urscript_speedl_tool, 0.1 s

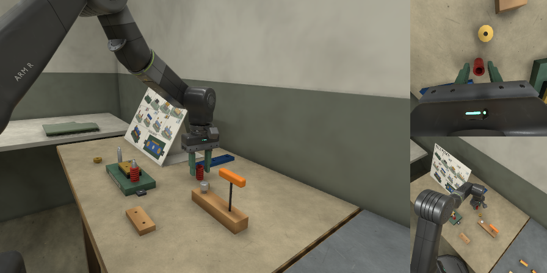R -9 310 693, 0 100 0, -87 0 -49, 42. Base. Camera 342, 1 28 96, 100 -2 0

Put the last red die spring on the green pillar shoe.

speedl(in_tool([-0.004, 0.000, 0.000, -0.02, -0.03, 0.00]), a=5)
rq_move(229)
set_base([0.000, 0.000, 0.00])
